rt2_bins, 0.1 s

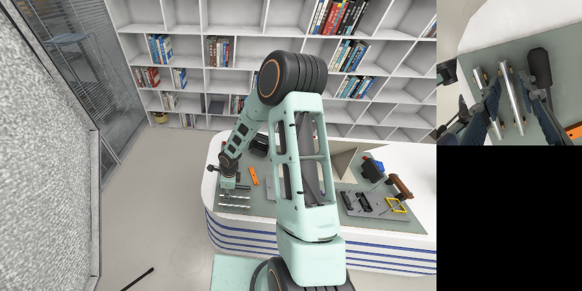R 399 144 49, 0 0 -100, 100 1 0, 32. Base. Camera 0 143 788, 69 7 -72, 11 -99 0

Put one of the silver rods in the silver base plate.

0 128 128 124 126 128 128 224 128 128 128
